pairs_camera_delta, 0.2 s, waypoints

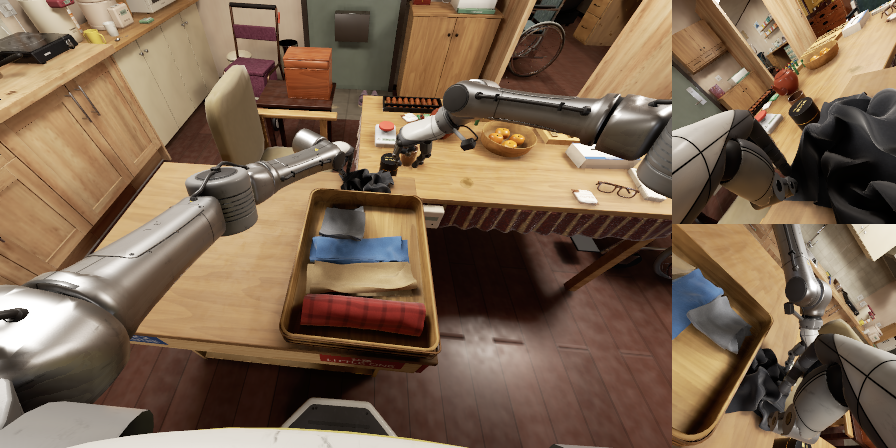R 200 -171 765, 4 46 89, -98 -16 12, 14, tips 15 29 134, 17 72 135, 7 47 81, -11 43 71. L 34 -183 948, 13 50 86, -61 72 -32, 0, tips 17 -40 134, 17 -62 136, 7 -47 81, -11 -43 72. Base. Camera 638, 0 -63 -78

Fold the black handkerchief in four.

R: position x=+0 y=+0 z=+0 grip=-1 thumb thumb_x=+0 thumb_y=+0 thumb_z=+0 index index_x=+0 index_y=+1 index_z=+0 middle middle_x=+0 middle_y=+0 middle_z=+0 ring ring_x=+0 ring_y=+1 ring_z=-1 | L: position x=-4 y=+3 z=+3 rotation rx=+0.1 ry=+0.0 rz=+0.0 thumb thumb_x=+0 thumb_y=+2 thumb_z=+0 index index_x=+0 index_y=+0 index_z=+0 middle middle_x=+1 middle_y=+0 middle_z=+0 ring ring_x=+0 ring_y=+0 ring_z=+0 | base forward=+0 left=+0 turn_left=+0.0
